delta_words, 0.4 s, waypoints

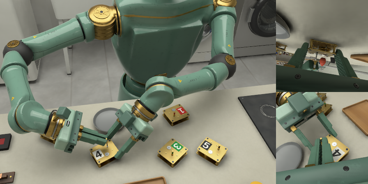R -102 624 484, 89 45 0, 0 1 -100, 4. L -71 655 485, -64 64 -42, 55 0 -83, 60. Camera 1478, 0 67 74, 100 0 0

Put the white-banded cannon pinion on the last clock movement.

R down 2 close 4 L right 0 tipaway 0 close 5
